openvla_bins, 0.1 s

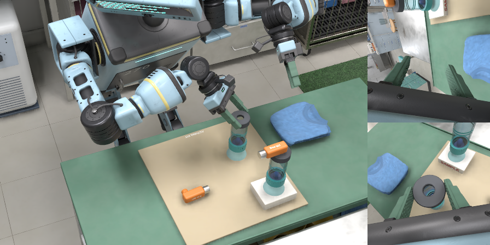R 168 -15 1771, 66 68 33, -37 67 -65, 58. L 332 -117 1764, 26 97 -2, 9 0 100, 68. Base. Camera 1446, 1 -69 -73

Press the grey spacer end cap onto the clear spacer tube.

128 127 127 128 128 128 112 128 128 128 128 128 128 158 128 128 128
